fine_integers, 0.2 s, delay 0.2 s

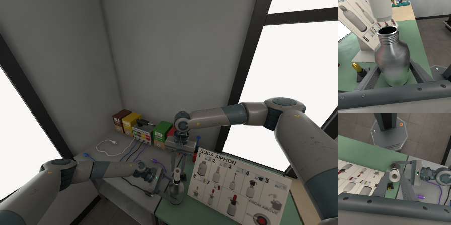R 491 -62 263, -16 6 -99, 38 93 0, 36. L 488 -65 59, -27 -82 -50, -95 31 0, 85. Base. Camera 148 -5 776, 87 -4 -49, -5 -100 0
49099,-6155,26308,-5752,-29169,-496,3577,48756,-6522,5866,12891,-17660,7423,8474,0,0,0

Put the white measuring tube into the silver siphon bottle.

48902,-5976,22889,-5752,-29172,-502,2995,48745,-6454,5879,12872,-17705,7397,7447,1,8,1
